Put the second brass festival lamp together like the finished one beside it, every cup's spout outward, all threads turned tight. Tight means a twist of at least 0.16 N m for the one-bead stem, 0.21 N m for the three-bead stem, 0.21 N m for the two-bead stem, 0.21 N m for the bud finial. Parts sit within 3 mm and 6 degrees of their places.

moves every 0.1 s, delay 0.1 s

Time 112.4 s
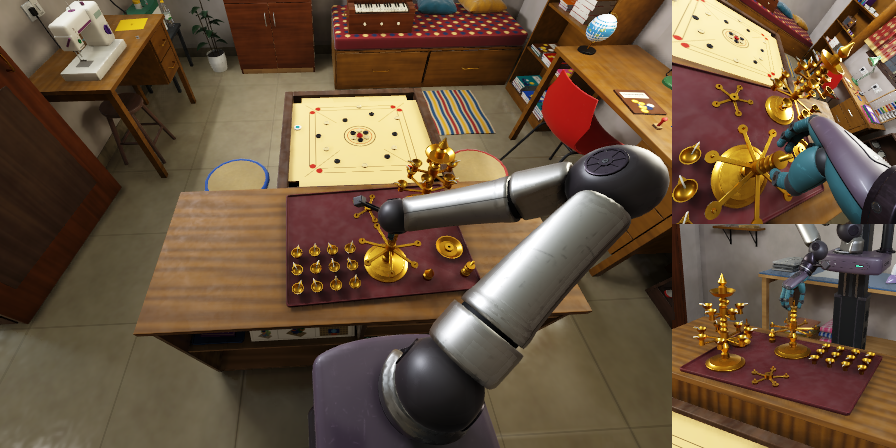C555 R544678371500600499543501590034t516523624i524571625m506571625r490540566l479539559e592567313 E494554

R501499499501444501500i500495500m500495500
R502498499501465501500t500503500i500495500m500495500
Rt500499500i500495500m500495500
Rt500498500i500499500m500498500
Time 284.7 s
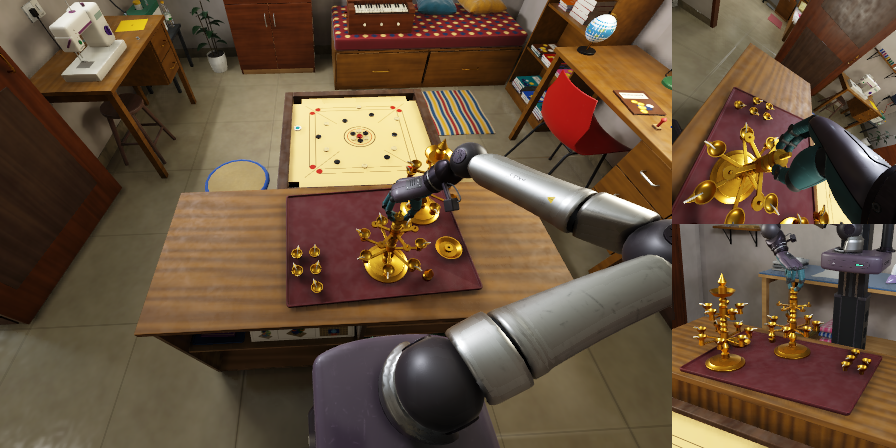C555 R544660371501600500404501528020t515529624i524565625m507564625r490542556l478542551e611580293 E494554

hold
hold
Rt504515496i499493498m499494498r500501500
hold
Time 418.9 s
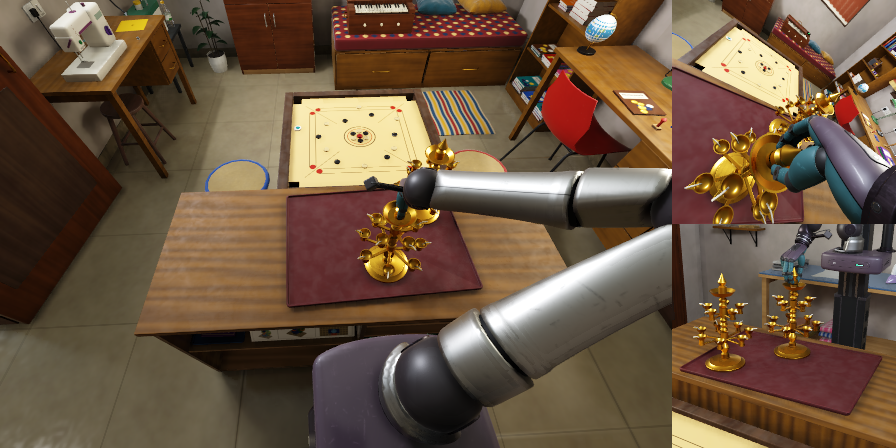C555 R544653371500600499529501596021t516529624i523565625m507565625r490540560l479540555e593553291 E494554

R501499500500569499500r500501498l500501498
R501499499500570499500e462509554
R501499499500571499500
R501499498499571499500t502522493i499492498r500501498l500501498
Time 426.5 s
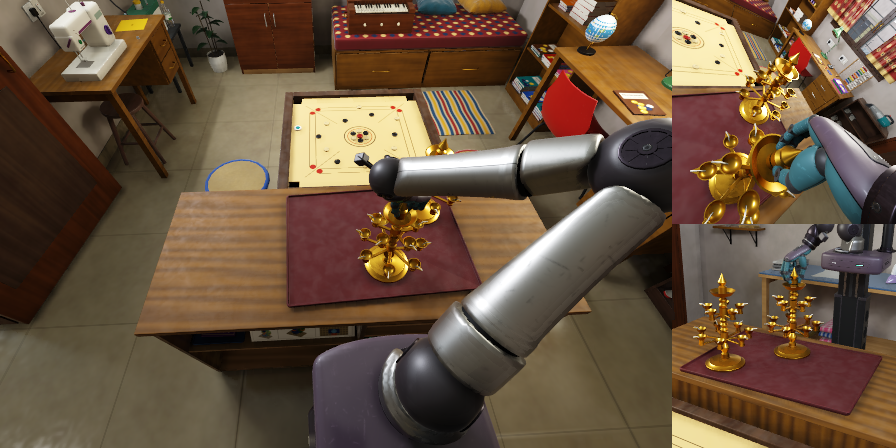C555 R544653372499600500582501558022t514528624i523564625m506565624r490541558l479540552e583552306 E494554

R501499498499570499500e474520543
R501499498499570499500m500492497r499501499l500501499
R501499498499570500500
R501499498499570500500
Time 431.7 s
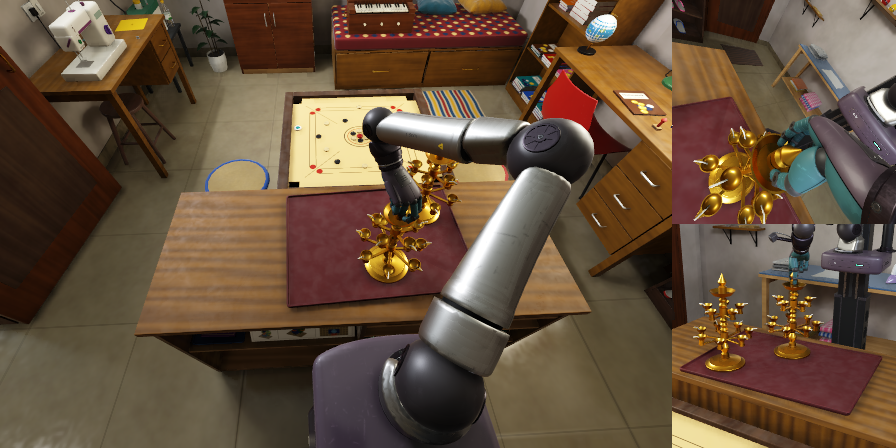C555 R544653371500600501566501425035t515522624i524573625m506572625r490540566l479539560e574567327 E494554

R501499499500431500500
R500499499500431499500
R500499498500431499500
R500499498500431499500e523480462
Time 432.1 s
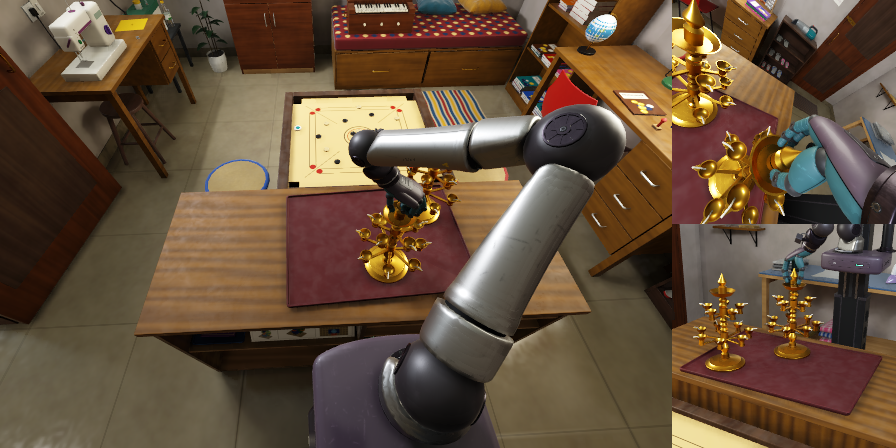C555 R544653371499600500600501495035t515522624i524573625m506572625r490540566l479539560e573558321 E494554

R500499498500431500500m500501500
R500499499500431500500
R500499499500431500500t500511500i500490500m500489500e538494447
R499499498500431500500
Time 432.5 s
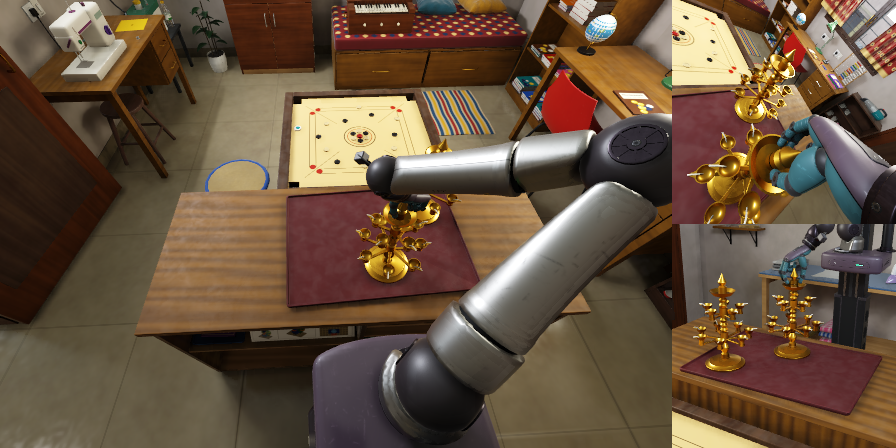C555 R544653372500600499573501569035t515522624i524572625m506572625r490540566l479539560e581552307 E494554

R500498498501443501500t500504500i500490500m500490500
R501498499502464501500t500503499i500502500m500502499l500500499
Rt500512496i499498498m500498497r500500497l500500498
Rt501521493i498493497m500495496l501500497
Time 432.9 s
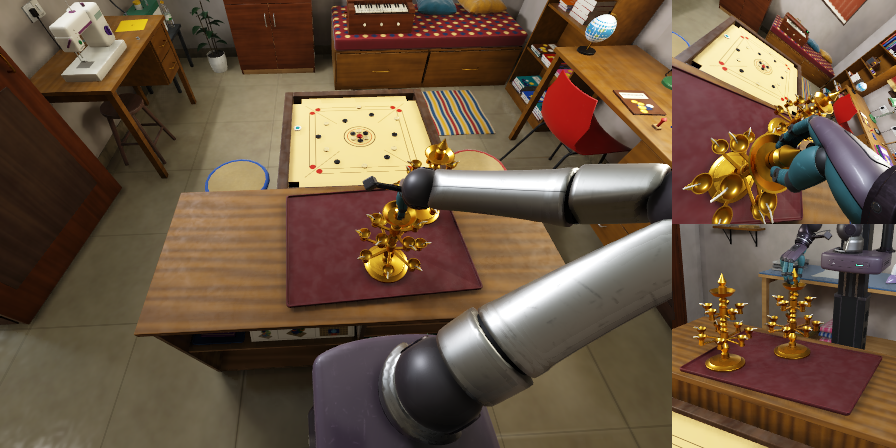C555 R544653371500600499521500598024t516527624i524567626m506565625r490540566l479539559e592551292 E494554

Rt500512496i499494498m500496498r500500497
Rt500514496i499491498m500493498r500500497l501501497
R500499501500513500500t501516496i499490498m500492498r500500497e495500510
R500499500500534500500t501519494i499489497m500491497r500500497l500500498
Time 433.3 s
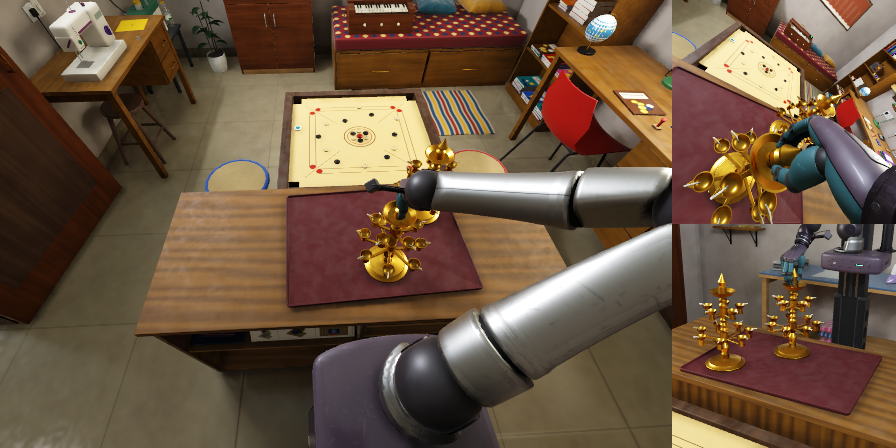C555 R544653371500600500519500598022t516529624i523566625m506564624r490540562l479540556e593552291 E494554

R500499500500553500500t501518495i499491498m500493498r500500497l500500498
R500499500500565500500t503520493i499491497m499493497l500500498e463500552
R500499500500569500500t504521493m499492497r500501498l500501498
R500499500500570499500r500501498l500501498
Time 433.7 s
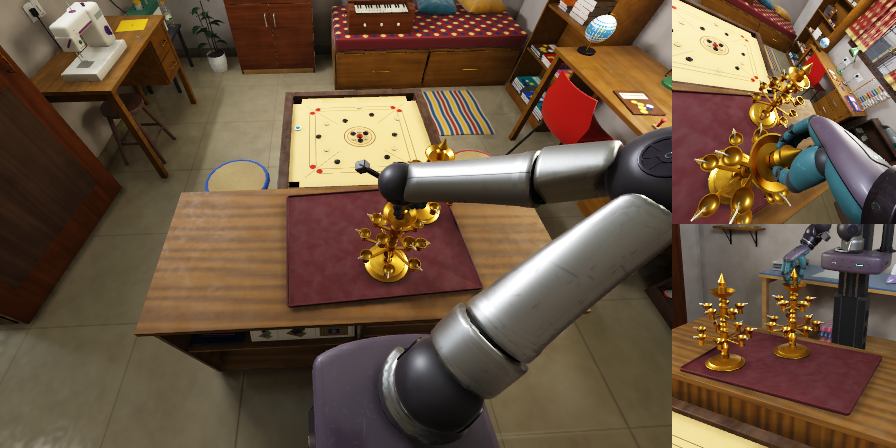C555 R544653372499600500570501571021t513528624i524565625m506564624r490540559l479540553e585551302 E494554

R500499499499570499500e469518548
R500499499499570499500
R500499499499570499500t506522493r499501499l500501499
R501499499499570499500
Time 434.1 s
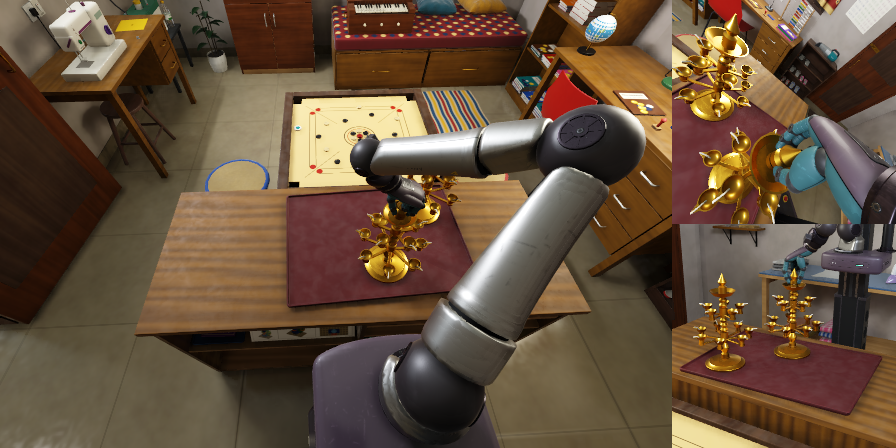C555 R544653371499600500600501499021t513529624i524565625m506564624r490541557l478541551e575556317 E494554

R501499499500570500500
R501499499500570500500t507521493i498491497r500502500e500523518
R501499499500570500500
R501499499499571500500
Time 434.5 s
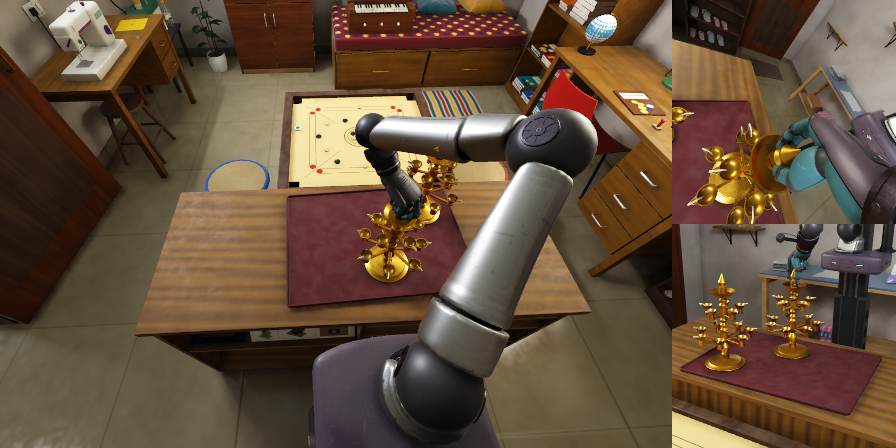C555 R544653371500600501569501427021t514529624i524566625m506564624r490542556l478542551e571562326 E494554

R501499499499571500500
R502499499499570501500
R502499499500570501500e529506485
R502499499500570500500e546515476
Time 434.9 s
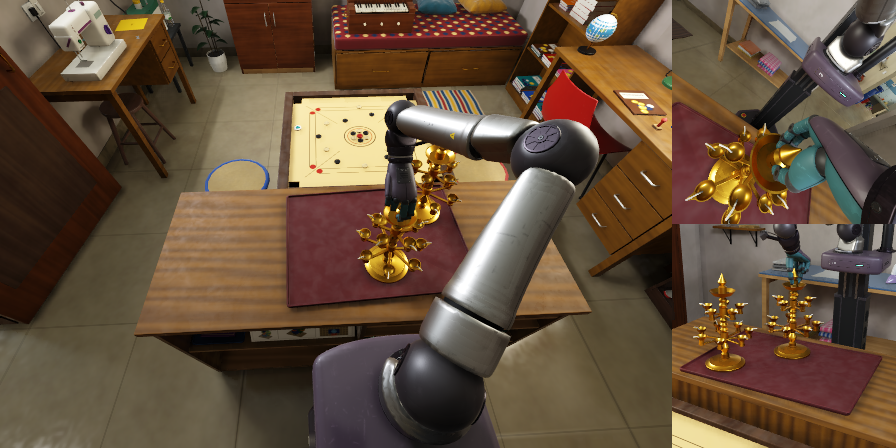C555 R544653371500600501495501400021t515529624i524566625m506564624r490543556l478542551e575567326 E494554

R501499499500571500500e559525467
R501499498500571501500e567534458
R501499498500571501500e567538449
R501499498500570501500e561538444
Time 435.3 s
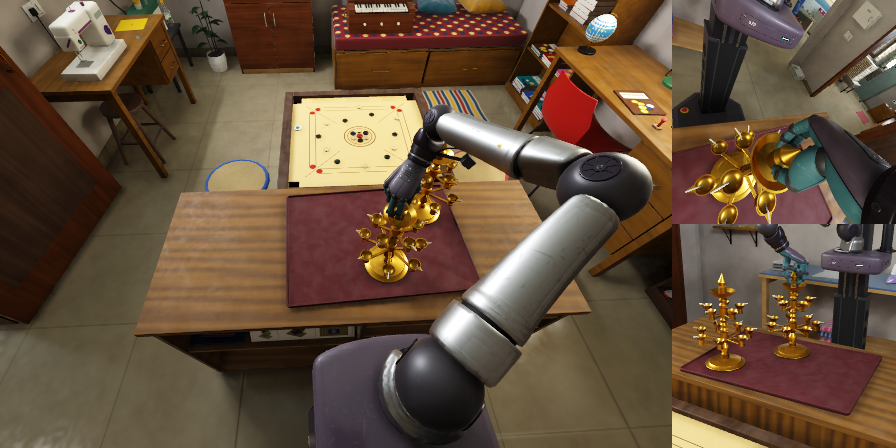C555 R544653371502600500425501434021t515529624i524566625m506564624r490543556l478542551e592573317 E494554

R501499499500570501500e551529440
R501499499501570501500e535506440
R500498499501571501500t504520494i498488497r500500499
R499499498501571501500
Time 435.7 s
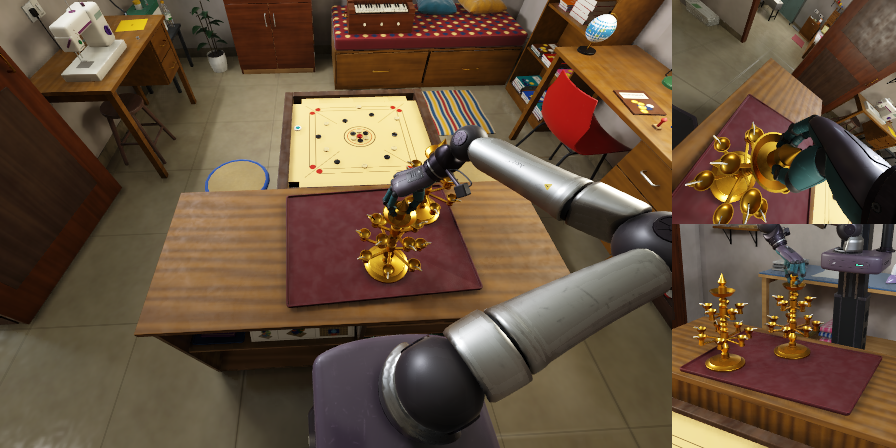C555 R544654371502600499400502508020t516530624i524566625m506564624r490543556l478542551e609583299 E494554

R499499498501566501500
R499499498501559501500
R499500498501552501500
R499499499501541501500
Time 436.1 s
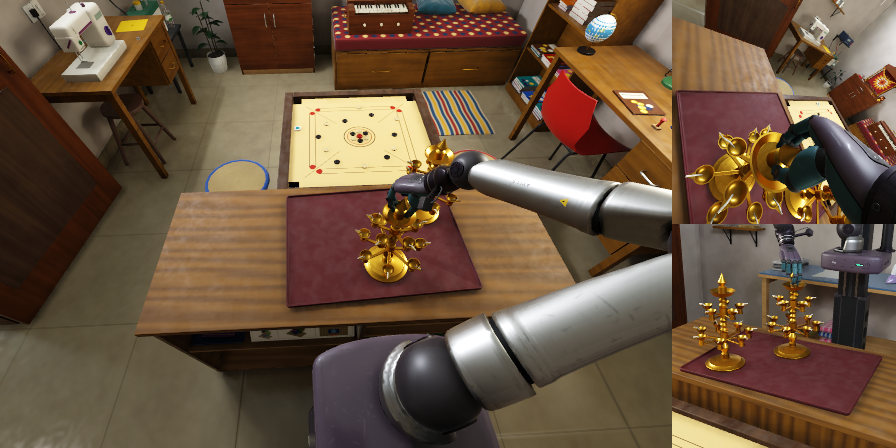C555 R544654372501600499432501573021t516529624i523566625m506563624r490543556l478542551e603562287 E494554

R500499499501525500500
R500499499501512500500
hold
Rt503517494i499491497m500495498
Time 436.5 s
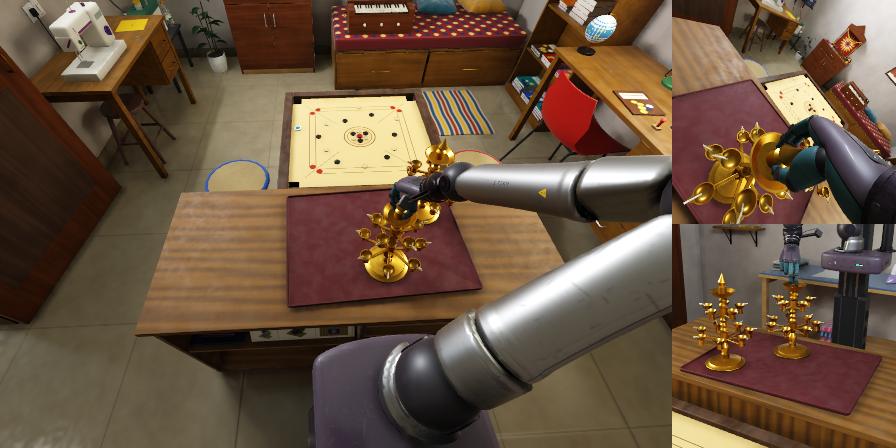C555 R544654371500600499456501590021t515529624i523566625m506563624r490543556l478542551e586544287 E494554

Rt503514496i499492498m501497499
hold
Rm500496499
R499499499500501500500t501507498i499496499m500498499
R499499499500503500500t499500500i500499500m499500500
Rt500498500i500502500m500502500
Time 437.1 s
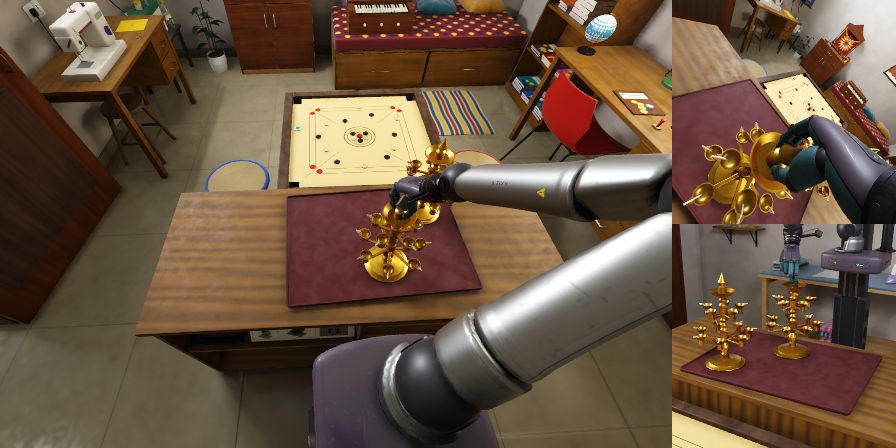C555 R544654371500600500456500590022t515528624i523566625m506564625r490543556l478542551e585543287 E494554

R500499499500500500500t500496500i500504500m500504500
R500500499500488500500t501494500i500506500m500507500r500499502l500499501e524518497
R500500499500471500500i500504500m500506500r500497503l501498505
R500500499500455500500r500498506l500499504
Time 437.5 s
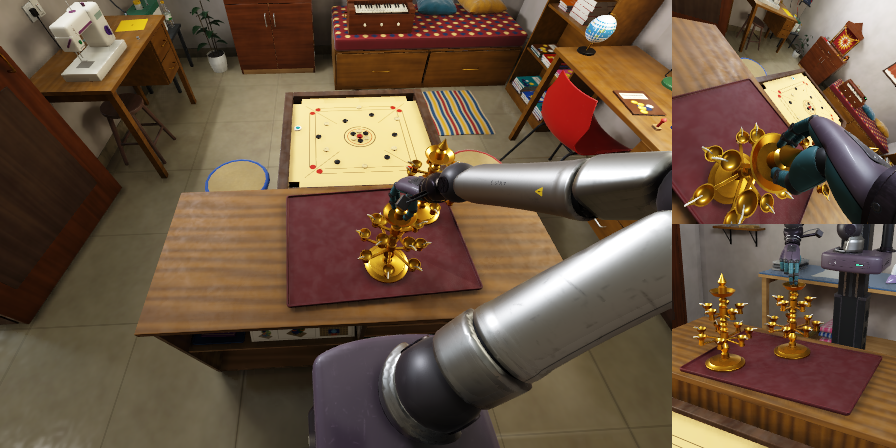C555 R544653371500600499455501589031t515524624i523570625m506568625r490543556l478541551e585544287 E494554

R502498500500444501500t500499500r500499504l501498504
R502498500501437501500l501499504
R501498500501433501500r500500502l501499504
R500499499500431501500r500500502
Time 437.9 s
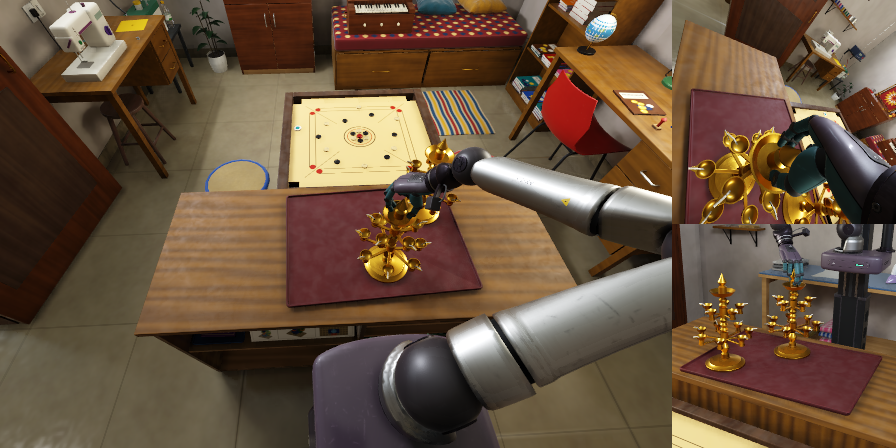C555 R544653372501600499414501550036t515521624i523572625m506572625r490540562l479539556e608570288 E494554

R499500499500430500500r500500502
R499500498499430500500r500500502
R498500498500430499500r500500502
R498499498499430499500r500500502e463507556
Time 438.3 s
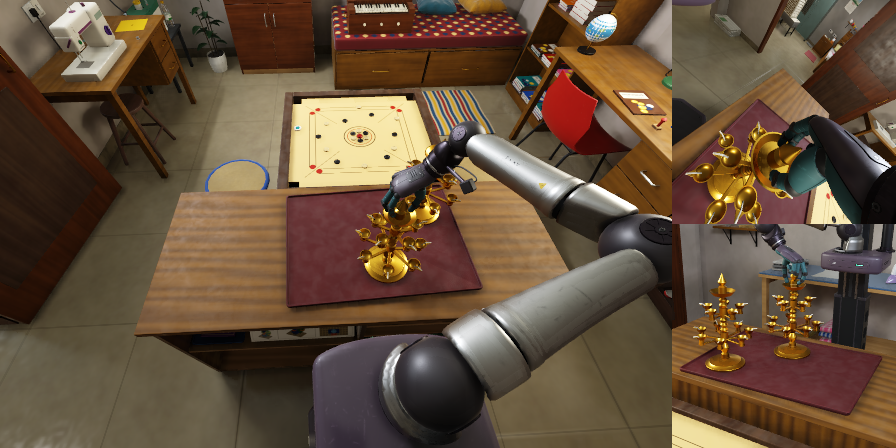C555 R544653371500600501404500473036t515521624i523572625m506572625r490540564l479539559e608589304 E494554

R498499499500430499500
R498499499499430499500e458495545
R498499499499431499500e454476536
R498498499500431498500e448455528
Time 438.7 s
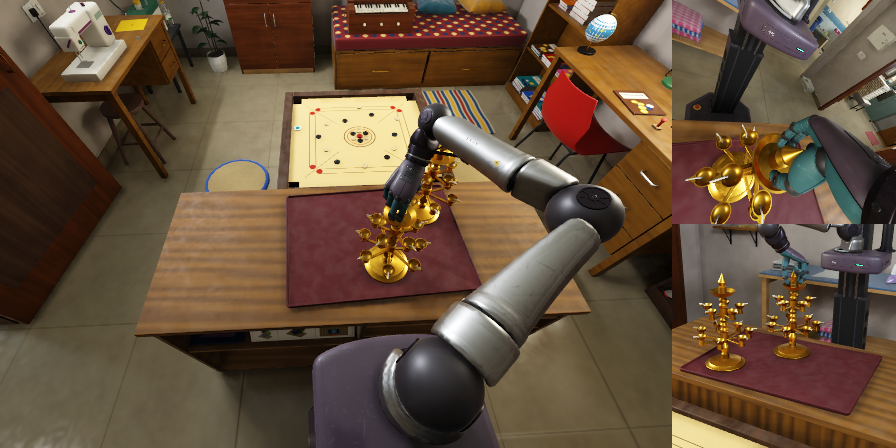C555 R544654371499600501453501412036t515521624i523572625m506572625r490540566l479539559e597591321 E494554

R499498499500431498500e443438517
R499498499500430499500e443436508
R500498499500430499500e449440498
R501498499500431500500
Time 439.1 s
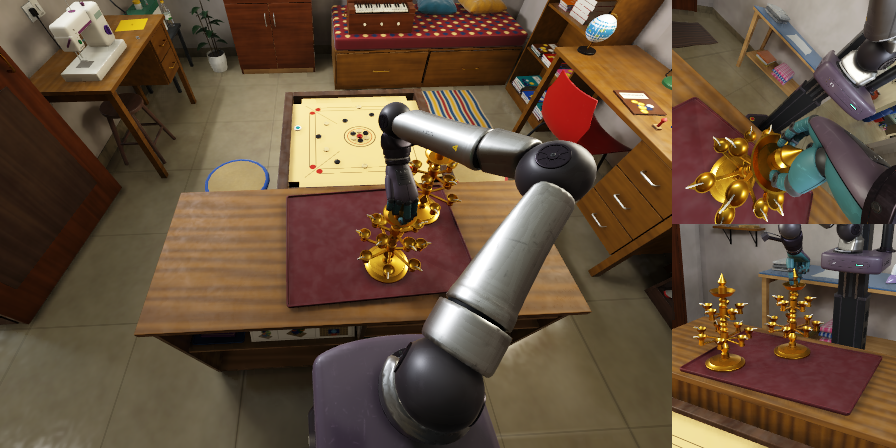C555 R544654371500600501531501405036t515521624i523572625m506572625r490540566l479539559e580574328 E494554

R501498499500431500500
R501499499499431500500
R500499499500431499500
R500499499500431499500
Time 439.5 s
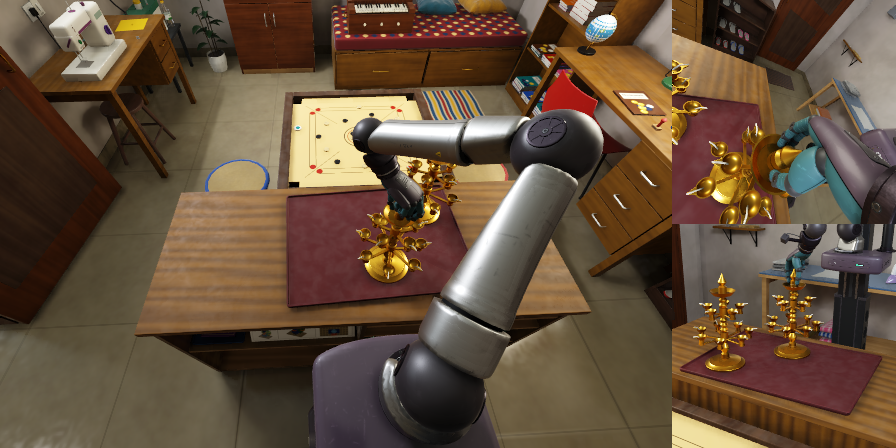C555 R544654371499600500590501457036t515521624i523572625m506572625r490540566l479539559e572561324 E494554

R500499498500431500500
R500499498500431500500
R500499498500431500500
R500499498501431500500t500505500i500496500m501496500e535490449
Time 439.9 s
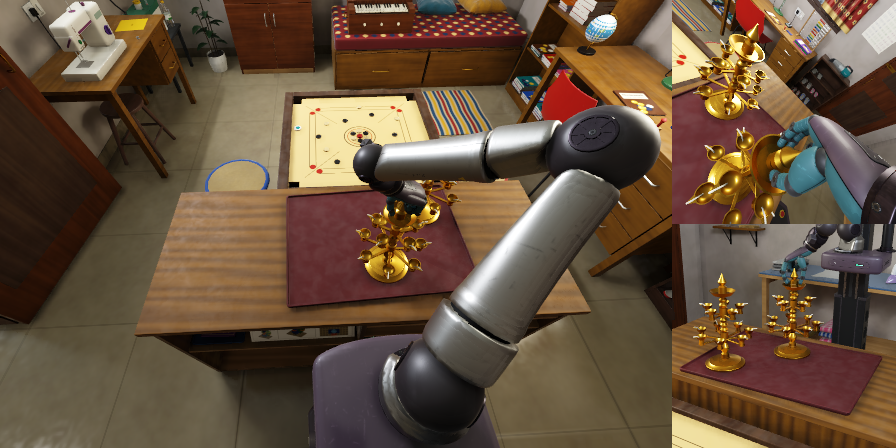C555 R544654371499600499594501535036t515521624i523572625m506572625r490540566l479539559e577553313 E494554

R500499498501431500500
R500499498501435500500i500496500m500496500e540504448
R500498499501453500500t499499500i500496500m500496500
Ri500496500m500496500
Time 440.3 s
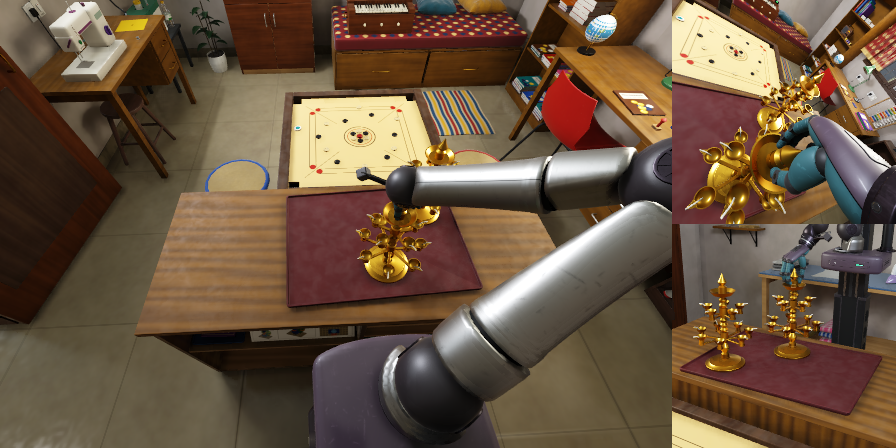C555 R544654371501600499540501591028t516525624i523568625m507568625r490540566l479539559e589551296 E494554

Ri501500500m500496500
Rt500501500i500499500m500501500
Rt501509499i499496499m500497499r500500499
Rt502521494i499490497m499492496r500500497l500501498
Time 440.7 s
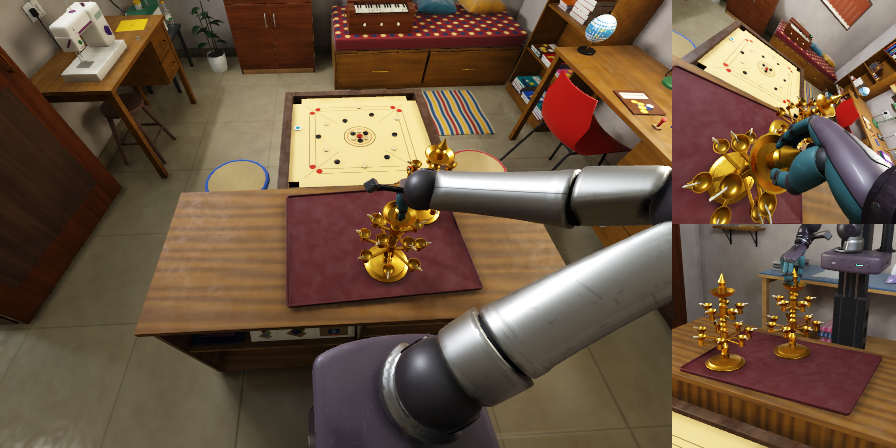C555 R544653371501600500519500598027t515524624i524567625m506565625r490540566l479539559e592552291 E494554

Rt503528490i498486495m499487494l501500497
Rt502521493i499489497m500490496r500500497l501500497
Ri498489497m500489497r500500497l501500498
Rt502521493i498488497m500489496r500500497l500500498
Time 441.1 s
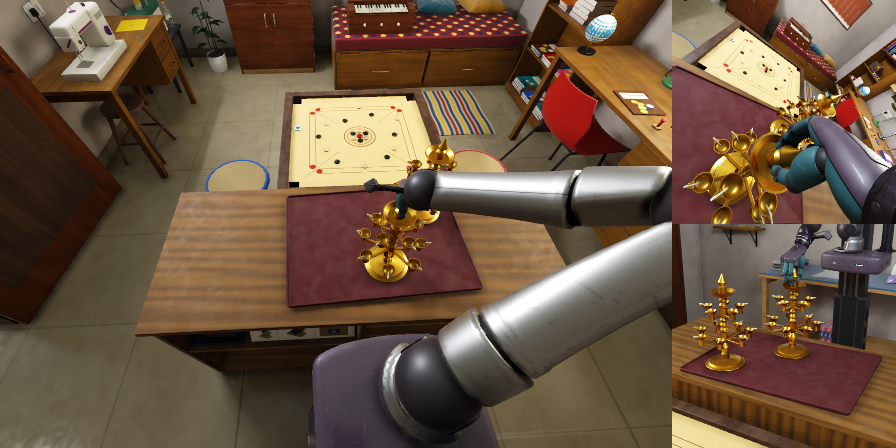C555 R544653371500600500520500598021t515528624i524564625m506564624r490540563l479539556e593552291 E494554

Rt502522493r500500497l500500498
Rt502523492i498488496r500500497l500500498
R500500499500511500500t502524492m499488496l500501498
R500500499500531501500t502525491i498488496m499488495r500501498l500501498
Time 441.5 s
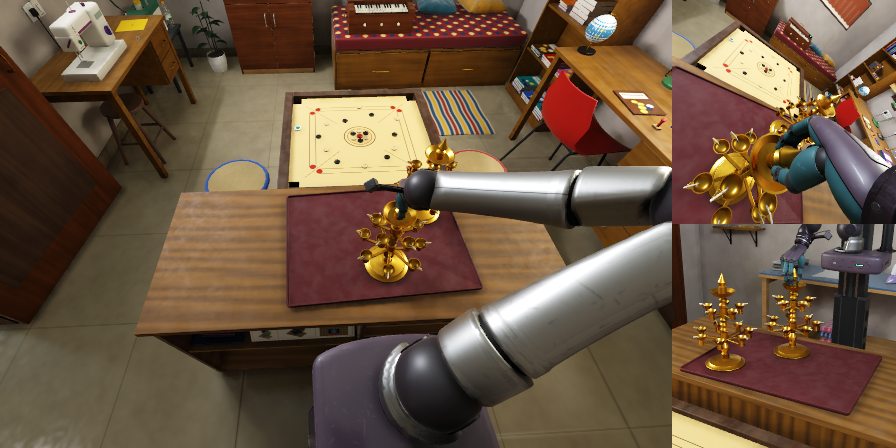C555 R544653371500600500520500598021t515528624i524564625m506564625r490540559l479539554e593552291 E494554

R500500499500549500500e472496538
R500500499500560500500t502526491i498487496l500501499
R500499499500564499500t503529489i498486495m500487494r499501499
R500499499499565499500t504531488i498485495m500486494l500501499e467511549
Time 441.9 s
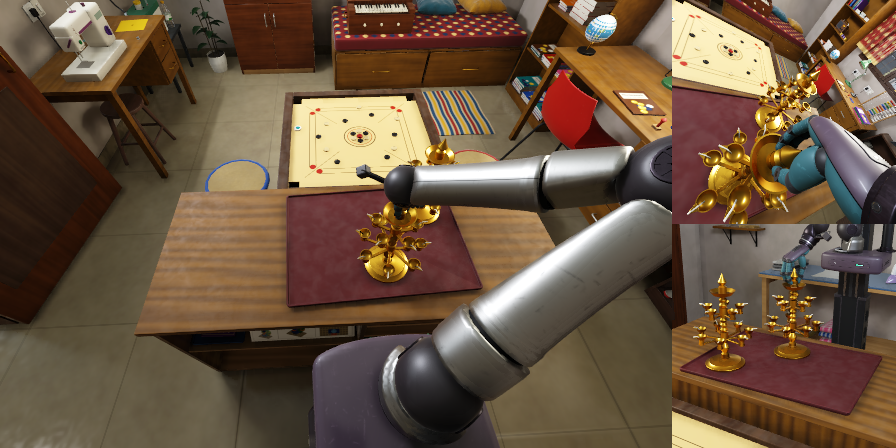C555 R544653372499600500560501580020t514528624i524563625m505563625r491541557l479540552e585551301 E494554

R500500499499565499500r499501499l500501499
R500500498499565500500r500501499
R500500498500565500500r500502499
R500500498500565500500e486522531
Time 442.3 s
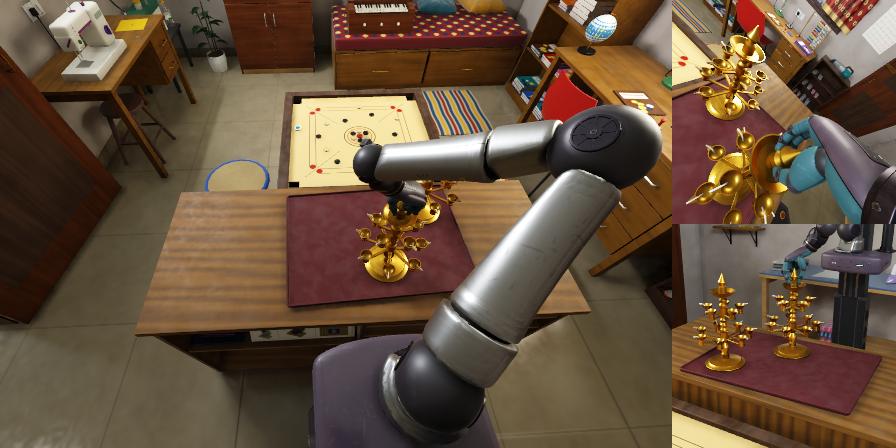C555 R544653372499600500599501517020t513528624i524562625m505563625r490542556l478542551e575555316 E494554

R500500499499565500500
R500500499499565500500
R500500499499565501500
R500500499500565501500t507531487i497486494
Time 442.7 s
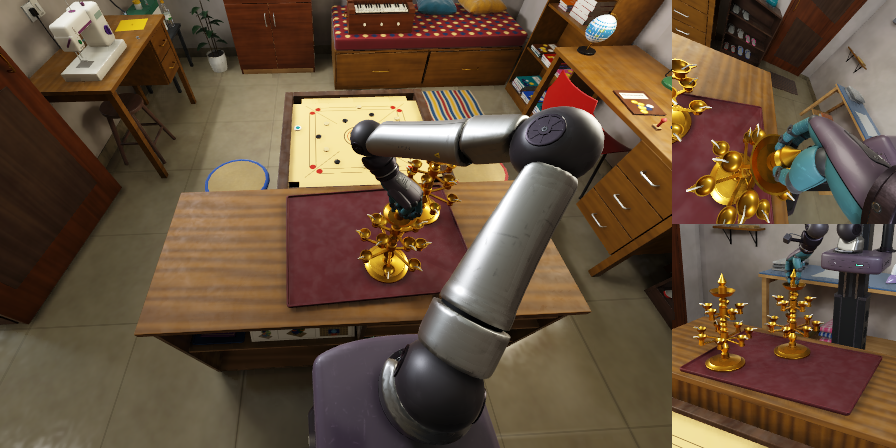C555 R544654371500600501583500445020t513528624i525562625m505563625r490543556l478542551e571562325 E494554

R500500499500559501500
R500499499500547500500
R501499499500536500500
R501499499500529500500t505529488i497484494
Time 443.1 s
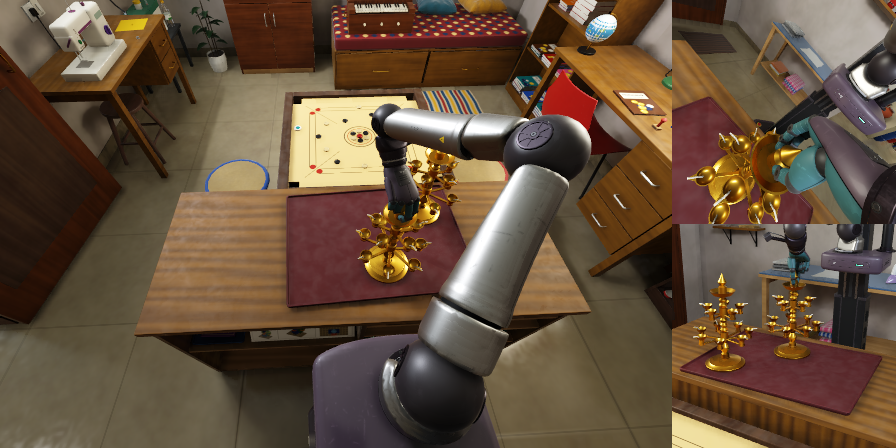C555 R544654371500600500530500404019t515529624i524564625m505563625r490543556l478542551e573566327 E494554

R501499499500527501500
R501499499500527501500
R501499499501527501500
R500499499501527500500
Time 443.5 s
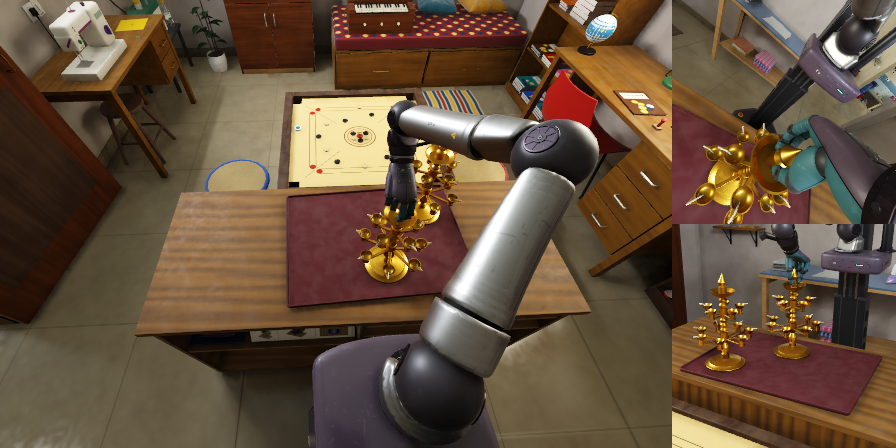C555 R544654371500600500496500400019t515529624i525564625m505563625r490543556l478542551e576567326 E494554

R500499499501527500500e517505492
R500499499500527500500e524512491
R501499499500527500500e530518489
R501499499500527500500e532520487
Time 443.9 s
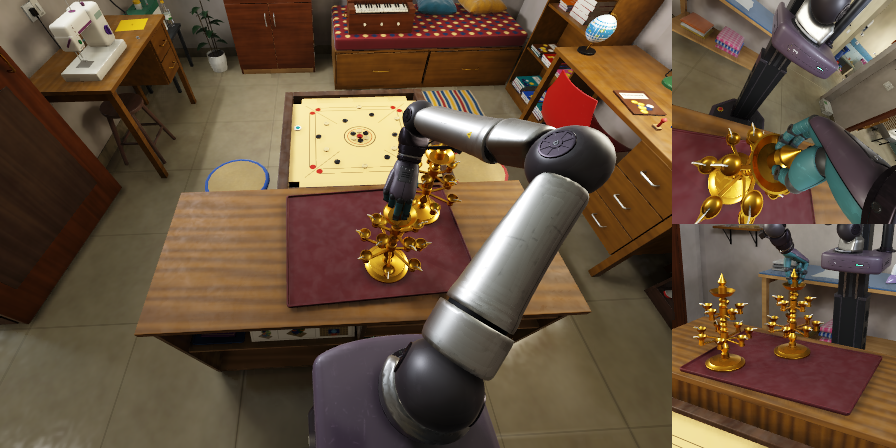C555 R544654371500600500466500406020t515529624i525564625m505563625r490543556l478542551e581568324 E494554

R500499499500527500500e532521485
R500499499501527500500e532522483
R500499499501527500500e531523482
R501499499501526500500e530524481
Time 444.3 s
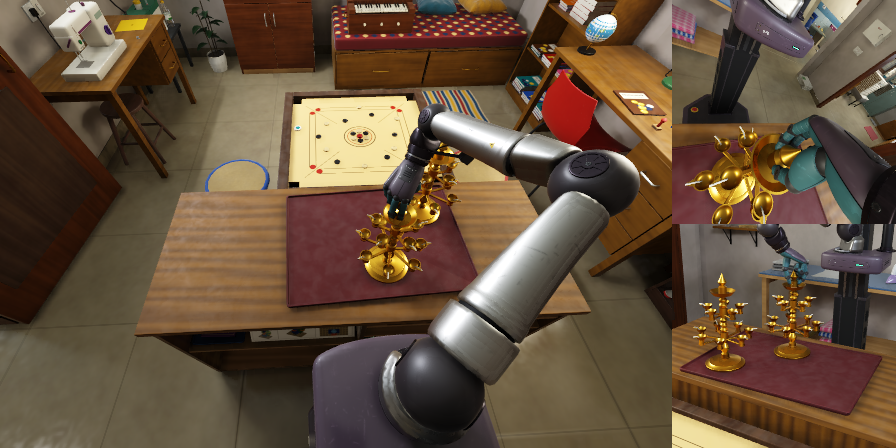C555 R544654371501600500438500421019t515529624i525564625m505563625r490543556l478542551e591575319 E494554

R500499499500526500500e529525480
R500499499500527500500e526521479
R500499499500527500500
R500499499501527500500e520511477
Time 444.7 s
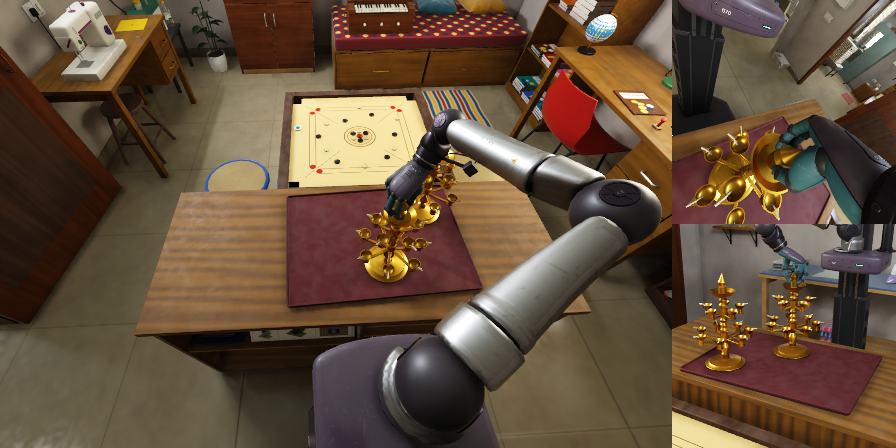C555 R544654371501600500417500444019t515529623i525564625m505563625r490543556l478542551e601583312 E494554

R500499499501527500500t503529488i496483494m501485493e518509477
R500499499501527500500
R500499499500527500500
R500499499500527500500
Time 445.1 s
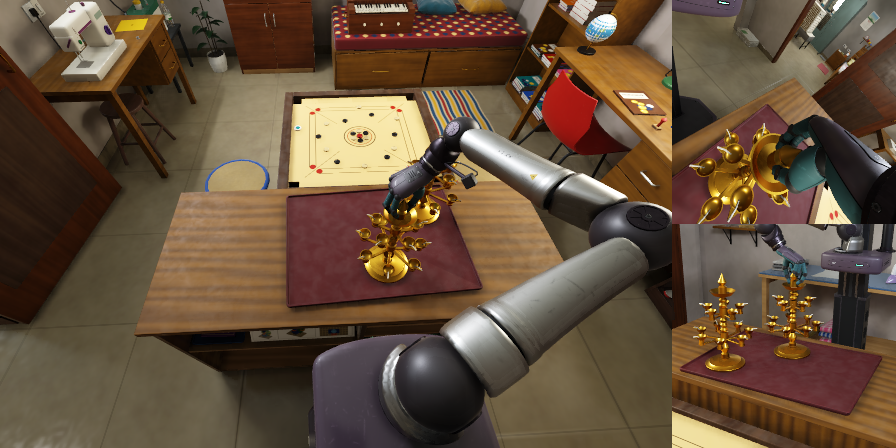C555 R544654371500600500404500473020t515529623i524564625m506564625r490543556l478542551e607586305 E494554

R500499499500527500500
R500499499501527500500e509494477
R500499499501529500500e509495475
R500499499501534500500
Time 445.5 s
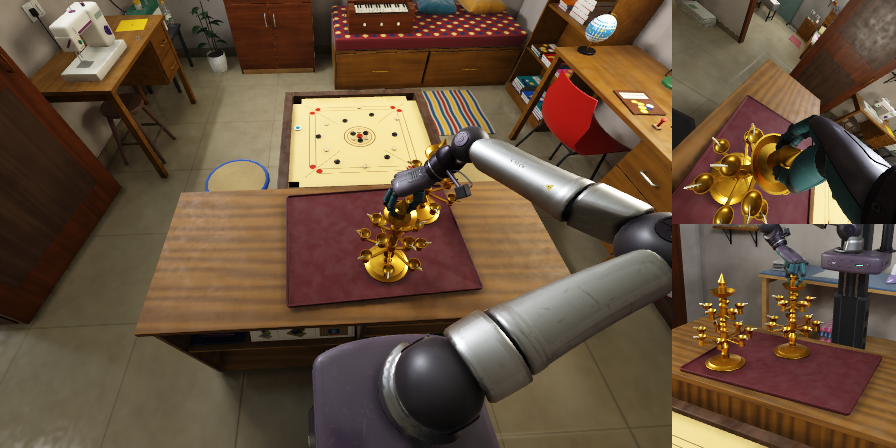C555 R544654371500600499400500504020t513529623i524564625m506564625r490543556l478542551e610582297 E494554

R500499499500534500500t507529489m499485493
R501499500500528500500
R501499500500520500500
R500499499500498500500t510529489
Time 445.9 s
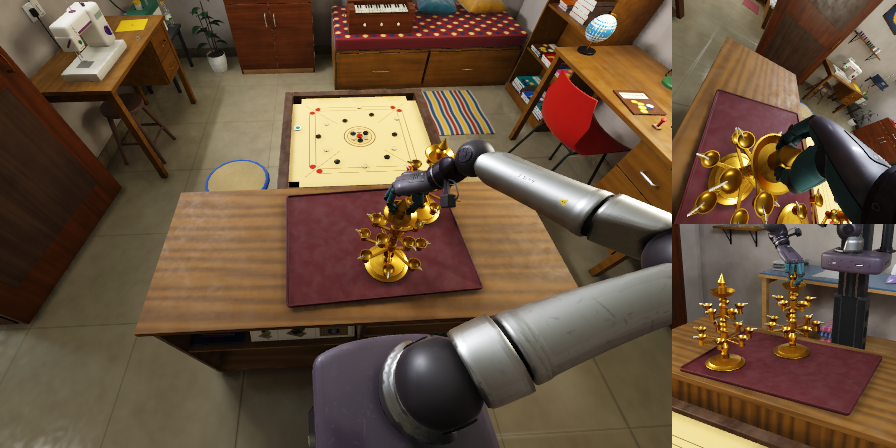C555 R544654371500600499408500539020t511529623i523564625m507564625r490543556l478542551e611577290 E494554

hold
R500500499500492500500t512529488
hold
hold
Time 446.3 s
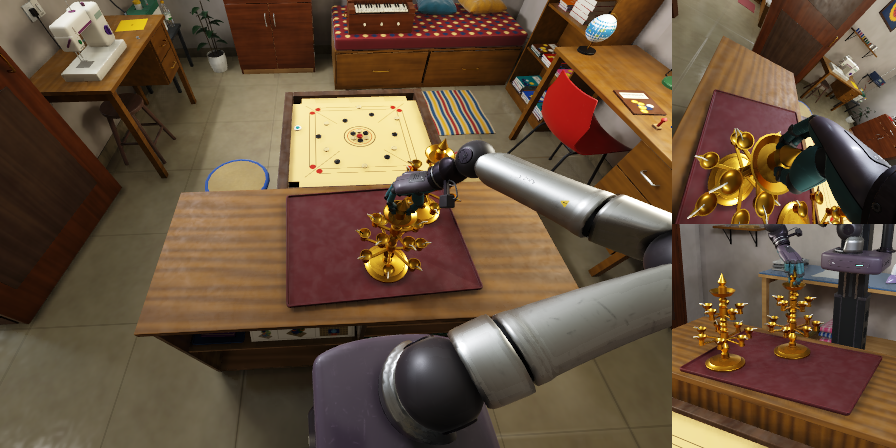C555 R544654371499600499408500538020t512529623i523564625m506563624r490543556l478542551e611577289 E494554

R500499498500507500500
R500499498500513500500t510531487i497482493m499485493
R500499498500518499500
R500499499500518499500
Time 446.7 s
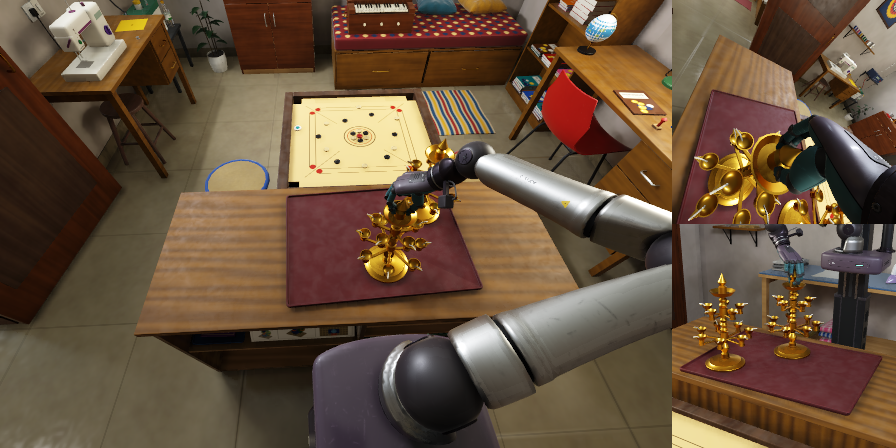C555 R544654371499600499410500543020t511529623i523564625m507564624r490543556l478542551e610575289 E494554

R500499499500514499500t514531488
hold
Rt516531487i498483494m499484492
hold
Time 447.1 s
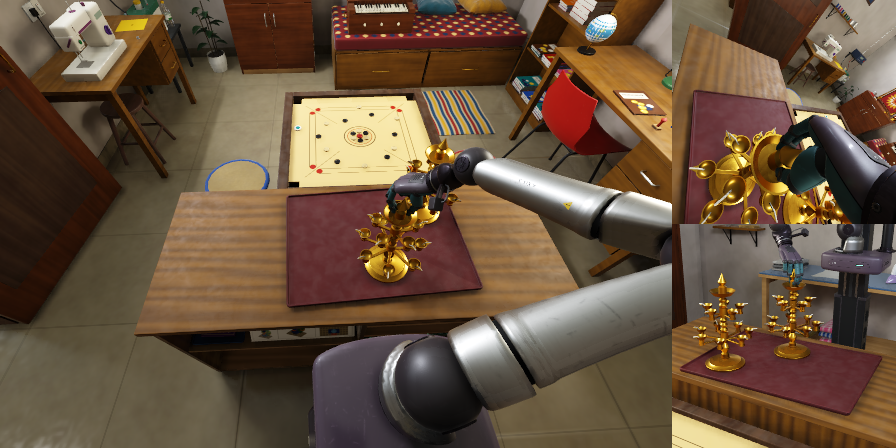C555 R544654371500600499418500557019t509529623i522563625m507564625r490543556l478542551e608569287 E494554

hold
Rt509517495i499491497m499491496
Rt499500500i499500500m499500500
Rt500498500i499502500m500502500
Rt501496500i499504500m500504500
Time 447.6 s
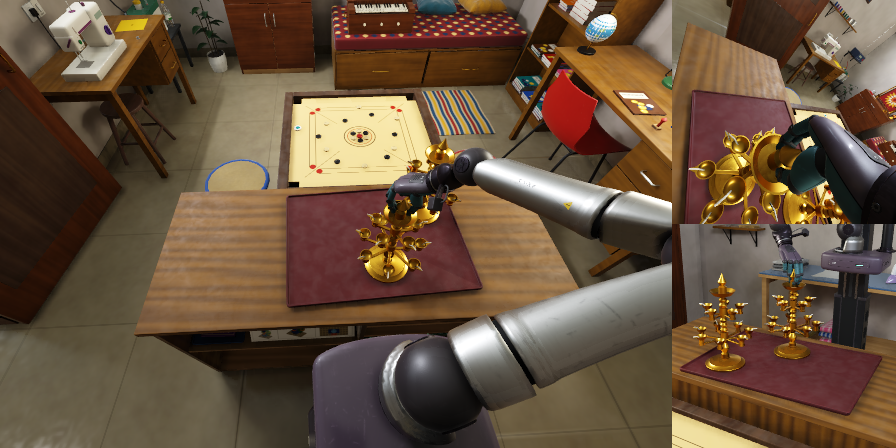C555 R544653371500600499418500557022t508528623i523564625m506565625r490543556l478542551e608569287 E494554

Rt503489500i500510500m500510500r500499502l500499501
Rt505490501i501512500m500510500r500496504l501498505
R499499499t504494501i501507500m500506500r500499505l500499504
Rt503499501i501501500r500499503l501498504
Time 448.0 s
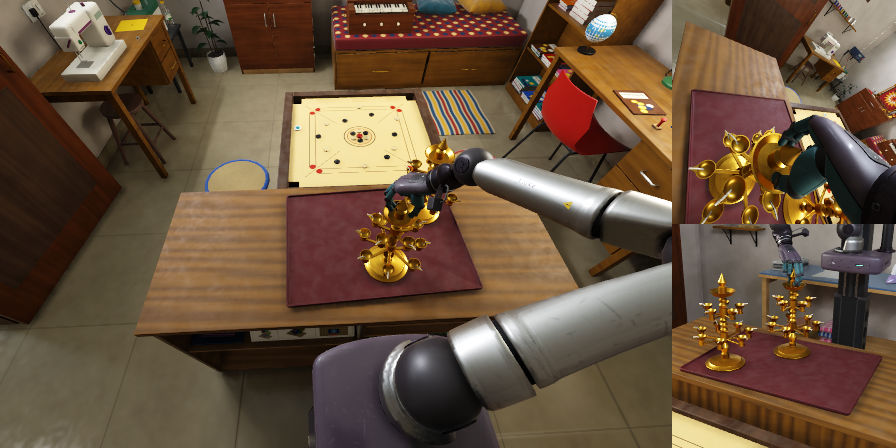C555 R544653371500600499418500558042t512518624i523576625m507575625r490541559l478540554e607568286 E494554

Rr500501504l501499504
Rt501501500l501499504
Rt501500500r500500503
Rt501500500r500500502
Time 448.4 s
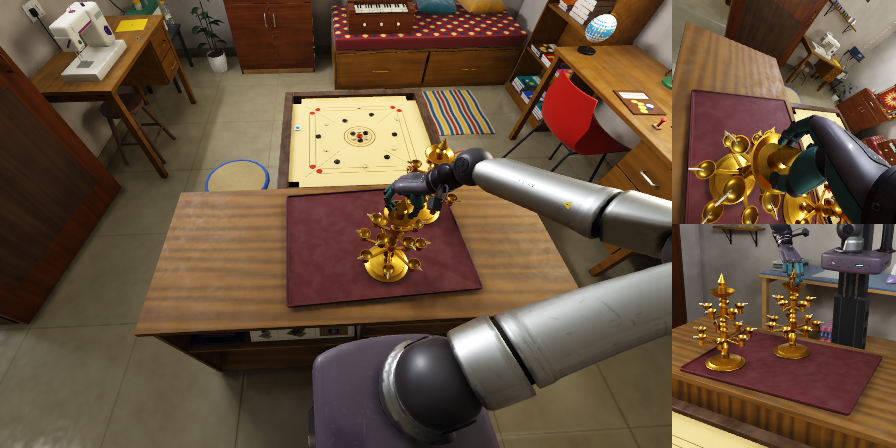C555 R544653371500600499418500558042t514518624i524575625m507576625r490541564l479539559e607568287 E494554

hold
Rr500499501
hold
Rr500499501
hold
R498499498
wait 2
R499500499
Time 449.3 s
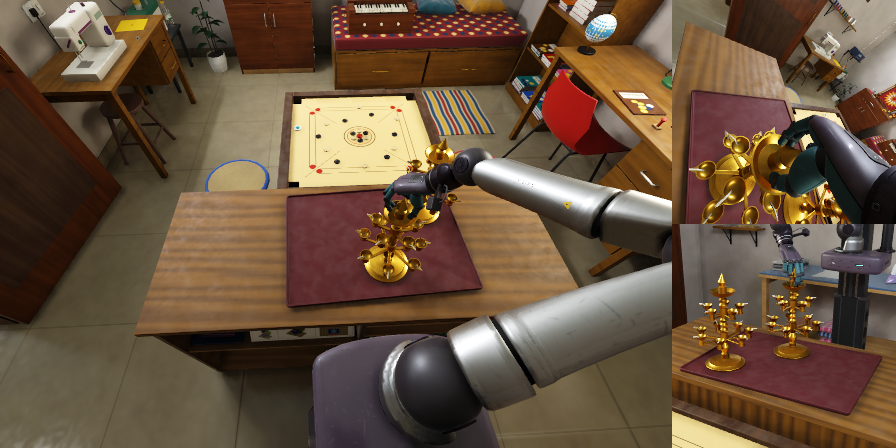C555 R544653371500600499418500558042t515518624i524575625m507576625r490540566l479539559e607568287 E494554

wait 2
R500487499t500501500m500499500
R500474499
R500460498
R500455495501500500500
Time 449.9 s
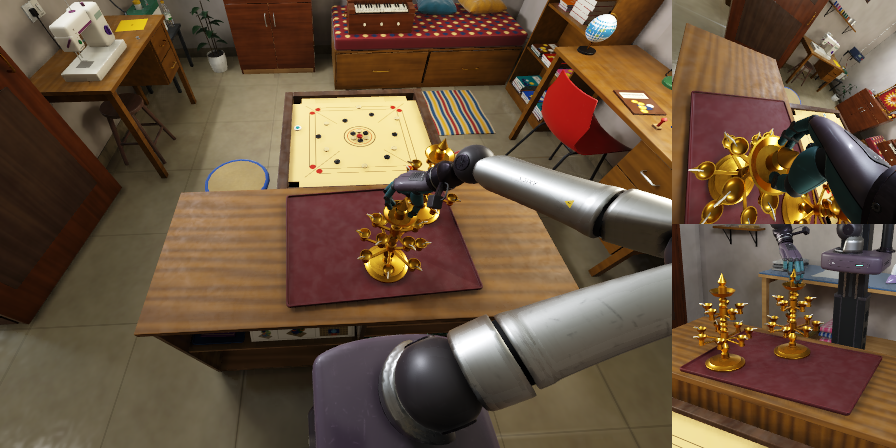C555 R544650371500600499418500558041t515519624i524575625m507575625r490540566l479539559e607567285 E494554

R501457482e498486472
R502465467e504494460
R504476451e507499449
R505485442e505500441
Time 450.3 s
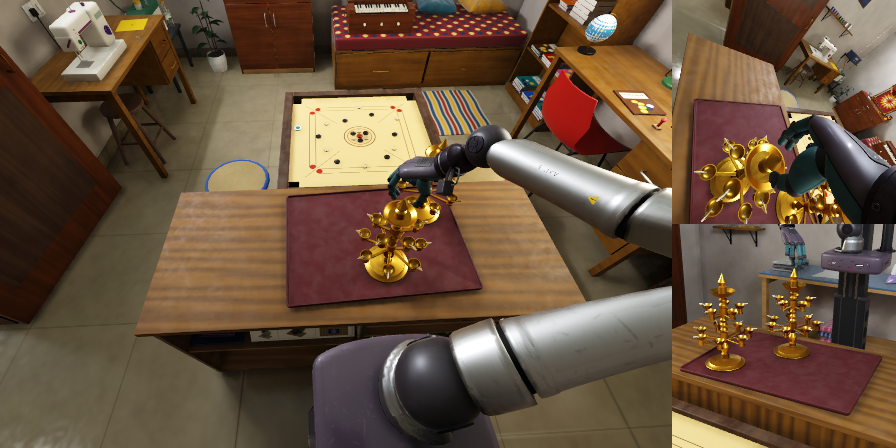C555 R544636367500600500418500558041t515519624i524575625m507575625r490540566l479539559e606562277 E494554

R506490438e506508437
R505493439e507517438
R504494447e509525446
R504496458e509527457
